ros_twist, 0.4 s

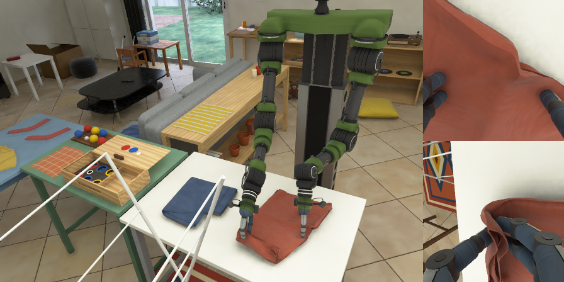R 821 -22 849, 46 8 -88, -87 -15 -47, 0, tips 0 -5 145, 12 10 148, -12 11 148. L 604 149 799, 0 0 -100, 95 31 0, 109, tips 0 64 146, 12 -62 147, -12 -62 147. Base. Camera 1599 426 1852, -69 -50 -52, -53 84 -9

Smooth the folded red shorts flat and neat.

right_twist: {linear: {x: 0.000, y: 0.000, z: 0.000}, angular: {x: 0.00, y: 0.00, z: 0.00}}
right_gripper: {position: 0.000}
right_thumb: {thumb_x: 0.000, thumb_y: 0.000, thumb_z: 0.000}
right_index: {index_x: 0.000, index_y: 0.000, index_z: 0.000}
right_middle: {middle_x: 0.000, middle_y: 0.000, middle_z: 0.000}
left_twist: {linear: {x: -0.009, y: -0.005, z: -0.002}, angular: {x: 0.00, y: 0.00, z: 0.00}}
left_gripper: {position: 0.126}
left_thumb: {thumb_x: 0.000, thumb_y: 0.019, thumb_z: -0.001}
left_index: {index_x: 0.000, index_y: -0.019, index_z: -0.001}
left_middle: {middle_x: 0.000, middle_y: -0.019, middle_z: -0.003}
cmd_vel: {linear: {x: 0.000, y: 0.000}, angular: {z: 0.000}}
